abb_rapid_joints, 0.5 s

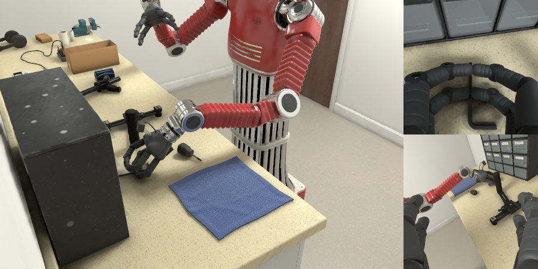R joints 36 32 -10 127 85 -70 95, 468 -77 270, 34 91 -26, 85 -41 -33, 126, tips 18 -74 147, 18 74 147, -18 74 147, -18 -74 147. L joints 46 29 -22 69 -138 51 -96, 775 334 17, 78 -18 -61, -23 -97 0, 0, tips 18 8 130, 18 -5 130, -18 -9 131, -18 8 131. Torso joints 457. Camera 1020 1176 666, -43 -73 -53, -85 52 -3
T_ROB_R: MoveAbsJ [35.5,32.0,-10.4,127.3,85.0,-70.0,95.4], vmax, fine, tool0;
T_ROB_R: g_MoveTo 126.1;
T_ROB_R: Set_thumb [18.4,-73.8,146.7];
T_ROB_R: Set_index [18.4,73.6,146.7];
T_ROB_R: Set_middle [-18.4,73.6,146.7];
T_ROB_R: Set_ring [-18.4,-73.6,146.7];
T_ROB_L: MoveAbsJ [45.7,28.8,-22.0,69.0,-137.9,51.1,-96.4], vmax, fine, tool0;
T_ROB_L: g_MoveTo 0.0;
T_ROB_L: Set_thumb [18.4,7.6,130.4];
T_ROB_L: Set_index [18.4,-5.3,130.2];
T_ROB_L: Set_middle [-18.4,-8.5,130.9];
T_ROB_L: Set_ring [-18.4,8.4,130.9];
Set_torso [456.6];

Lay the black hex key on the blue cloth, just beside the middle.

T_ROB_L: MoveAbsJ [47.6,29.4,-20.6,72.4,-138.4,56.2,-94.9], vmax, fine, tool0;
T_ROB_L: Set_thumb [18.4,6.6,129.2];
T_ROB_L: Set_index [18.4,-2.3,129.2];
T_ROB_L: Set_middle [-18.4,-5.6,128.7];
T_ROB_L: Set_ring [-18.4,5.5,128.7];
